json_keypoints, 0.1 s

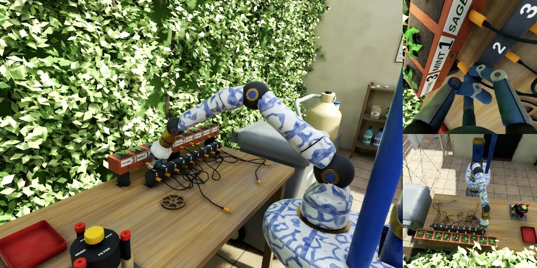R 747 128 100, 55 2 -83, -83 -2 -55, 14, tips 0 29 102, 8 1 143, -8 0 143. Base. Camera -41 803 602, 58 -75 -32, -78 -62 4
{"arm": {"points": [680.5, 125.1, 200.6, 761.0, 128.0, 109.9, 732.2, 127.2, 91.0], "thumb": [0.0, 28.9, 102.0], "index": [8.4, 1.0, 143.0], "middle": [-8.3, 0.5, 142.8]}, "base": [0.0, 0.0, 0.000]}

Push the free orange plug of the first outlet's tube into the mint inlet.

{"arm": {"points": [680.2, 124.9, 200.9, 760.0, 127.8, 109.8, 732.6, 127.0, 91.7], "thumb": [0.0, 28.8, 102.1], "index": [-7.7, -0.9, 134.5], "middle": [6.8, -0.7, 134.6]}}
